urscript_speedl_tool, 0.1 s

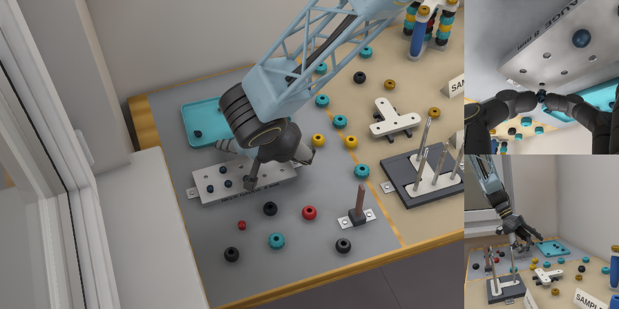R 20 900 722, 14 88 45, -91 -7 42, 8, tips 0 -18 158, 30 111 168, 0 14 160, -30 110 167. Base. Camera 1715, -6 78 62, 100 8 0

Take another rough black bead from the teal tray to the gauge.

speedl(in_tool([0.009, -0.001, 0.014, -0.01, 0.14, -0.03]), a=5)
rq_move(248)
set_thumb([0.000, 0.000, 0.000])
set_index([0.000, 0.000, 0.000])
set_middle([0.000, 0.000, 0.000])
set_ring([0.000, 0.000, 0.000])
set_base([0.000, 0.000, 0.00])
